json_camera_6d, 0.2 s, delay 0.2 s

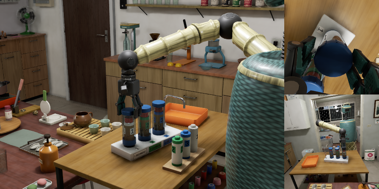R -56 78 1545, 1 96 29, -87 -14 48, 70. Base. Camera 1616, -1 -96 -29
{"arm": {"position": [-0.056, 0.078, 1.545], "rotation": [-0.498, 0.259, -0.827, -0.867, -0.136, 0.479], "gripper": 0.070}, "base": [0.000, 0.000, 0.000]}

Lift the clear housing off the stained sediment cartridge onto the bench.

{"arm": {"position": [-0.056, 0.078, 1.546], "rotation": [-0.508, 0.258, -0.822, -0.861, -0.138, 0.489], "gripper": 0.030}, "base": [0.000, 0.000, 0.000]}
